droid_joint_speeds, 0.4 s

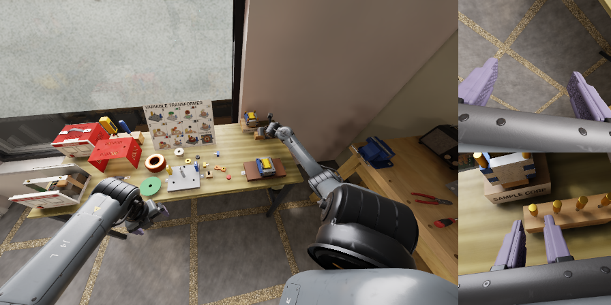R joints -9 40 36 74 -26 -43 -127, 406 -803 958, 45 -55 -71, -77 -64 0, 27. L joints 97 -5 -119 67 -65 18 -35, 533 -39 1031, 1 -1 -100, -33 -94 1, 94. Torso joints 544. Base. Head -58 52. Camera 200 -64 1671, 33 -52 -79, -85 -53 0

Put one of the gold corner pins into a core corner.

[0.05, 0.03, -0.03, -0.08, 0.00, 0.03, -0.01, 0.71, 0.00, 0.00, 0.00, -0.01, 0.00, 0.00, 0.00, 0.00, 0.000, 0.000, 0.000, 0.000, 0.00, 0.00]
